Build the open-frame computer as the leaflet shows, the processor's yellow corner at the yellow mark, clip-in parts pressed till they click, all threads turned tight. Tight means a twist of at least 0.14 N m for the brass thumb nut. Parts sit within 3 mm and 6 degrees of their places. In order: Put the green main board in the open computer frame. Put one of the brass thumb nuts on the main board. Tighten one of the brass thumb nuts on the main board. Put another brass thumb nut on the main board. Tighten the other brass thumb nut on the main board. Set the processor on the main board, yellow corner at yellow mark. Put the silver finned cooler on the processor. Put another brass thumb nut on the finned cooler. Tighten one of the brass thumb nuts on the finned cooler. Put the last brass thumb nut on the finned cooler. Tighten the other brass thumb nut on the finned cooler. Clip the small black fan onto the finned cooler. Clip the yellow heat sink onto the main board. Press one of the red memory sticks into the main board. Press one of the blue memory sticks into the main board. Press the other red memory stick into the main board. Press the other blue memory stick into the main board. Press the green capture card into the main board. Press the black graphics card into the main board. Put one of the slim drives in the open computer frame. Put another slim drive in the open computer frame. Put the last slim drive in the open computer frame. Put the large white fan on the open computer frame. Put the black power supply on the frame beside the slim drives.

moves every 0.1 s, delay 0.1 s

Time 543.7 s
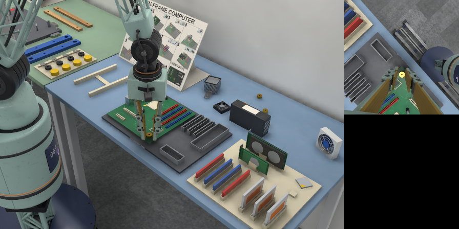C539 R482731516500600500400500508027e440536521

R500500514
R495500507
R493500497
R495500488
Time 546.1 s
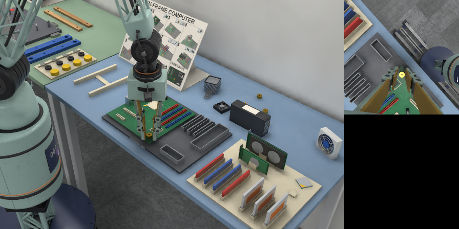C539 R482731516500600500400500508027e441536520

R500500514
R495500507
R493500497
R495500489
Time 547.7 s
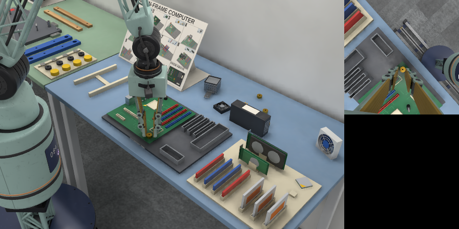C539 R482732519500600499400501508026e441536523

hold
hold
hold
R500497507
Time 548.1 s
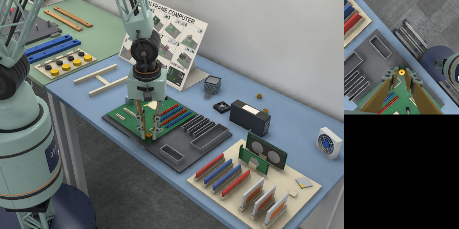C539 R481732518500600500400500509026e442536521

R500495513
R498496512
R497499503
R496500494
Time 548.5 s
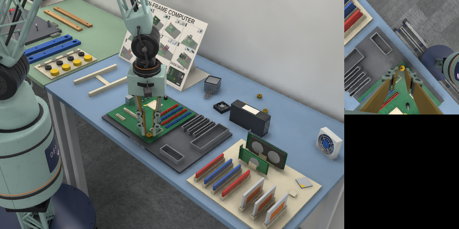C539 R481731521500600499400500509026e440535524

R497500486
R497500482
R497501482
R502501488
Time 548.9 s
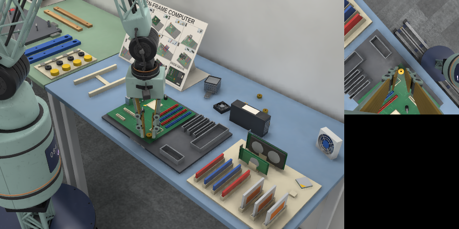C539 R480731516501600500400501508026e440535520

R506500495
R507500506
R505500514
R505500518
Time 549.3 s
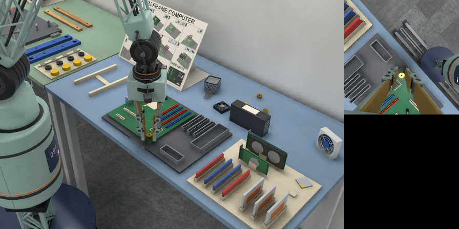C539 R482731516500600500400500508026e441536521

R503500517
R499500512
R494500504
R493500494
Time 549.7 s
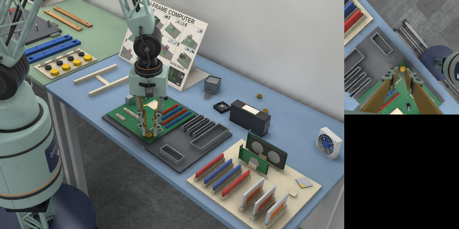C539 R482731521500600499400500509026e441536524

R496500487
R496500482
R497500482
R502500488
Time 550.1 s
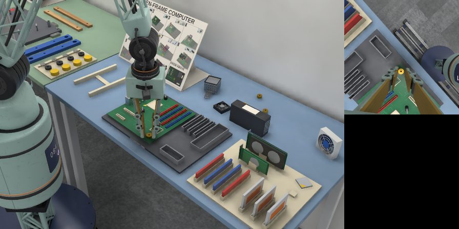C539 R481731517501600500400501508027e440535521

R506500496
R507500506
R504500513
R504500518
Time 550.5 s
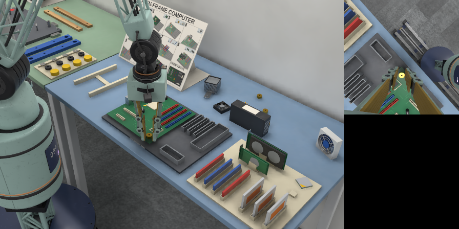C539 R482731515500600500400500508027e441536520

R503500517
R499500512
R494500504
R493500495
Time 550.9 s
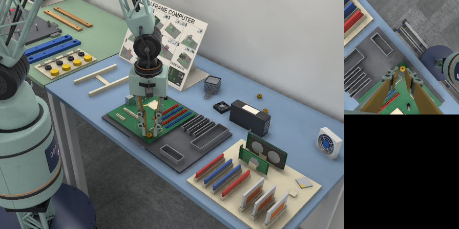C539 R482731521500600499400500509026e441536524

R496500487
R496500482
R497500482
R502500488
